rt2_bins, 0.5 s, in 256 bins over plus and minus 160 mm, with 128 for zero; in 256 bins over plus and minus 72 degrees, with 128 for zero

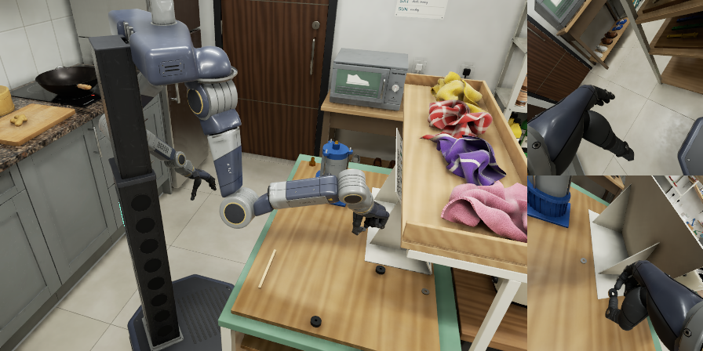R 425 -465 934, 0 0 -100, 98 21 -1, 6, tips 18 31 106, 18 61 108, 7 44 64, -10 42 57, -22 42 52. L 190 288 669, 0 0 -100, -96 -29 0, 96, tips 15 12 123, 21 -106 124, 4 -106 125, -13 -107 122, -28 -104 102. Base. Camera -230 -1092 1655, 39 75 -53, 89 -45 2

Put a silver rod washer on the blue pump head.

0 172 205 160 128 127 147 255 128 128 128 128 128 128 128 128 128 128 128 128 128 128 128 128 128 128 128 128 128 0 128 128 128 128 128 128 128 128 128 128 128 128 128 128 128 128 128 128
